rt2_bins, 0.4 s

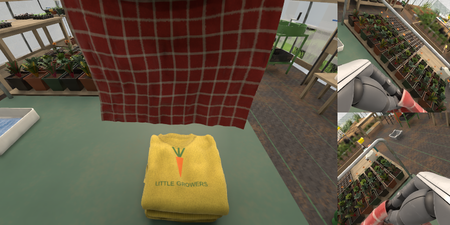R 460 -153 491, 52 77 -37, 63 -63 -45, 0, tips 14 41 125, 21 48 125, 5 47 124. L 458 159 491, 53 -76 -37, -62 -65 44, 0, tips 11 -45 124, 22 -47 125, 2 -50 125. Base. Head 0 40. Camera 207 -1 450, 77 0 -64, 0 -100 0

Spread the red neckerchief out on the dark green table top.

0 128 128 128 128 128 128 254 128 128 128 128 128 128 128 128 128 128 128 128 128 128 128 255 128 128 128 128 128 128 128 128 128 99 205 128 128 128
